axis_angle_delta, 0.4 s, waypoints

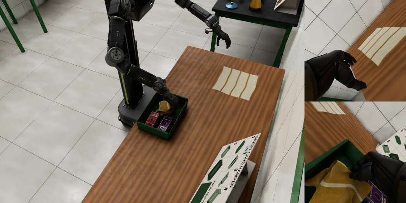R 480 -391 857, -4 0 -100, 100 5 -4, 0, tips 13 30 106, 18 42 105, 3 41 106, -11 38 102, -23 40 92. L 602 225 933, 13 -3 -99, -97 18 -14, 62, tips 12 -2 105, 18 -77 105, 3 -77 105, -11 -77 102, -23 -76 91. Base. Camera 902 -1317 2075, -35 56 -75, 89 46 -7

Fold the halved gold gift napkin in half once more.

right position: -1.3 0.3 4.5; rotation: 0.03 -0.06 1.00 15.7; thumb: 0.1 1.8 -0.6; index: -0.1 -0.7 -0.3; middle: 0.1 -0.4 -0.3; ring: 0.0 0.0 0.0; little: 0.0 0.0 0.0
left position: 0.0 0.1 0.0; rotation: -1.00 0.01 0.05 0.1; gripper: 6.2; thumb: 0.0 0.0 0.0; index: 0.0 0.0 0.0; middle: 0.0 0.0 0.0; ring: 0.0 0.0 0.0; little: 0.0 0.0 0.0
base: 0.0 0.0 0.0
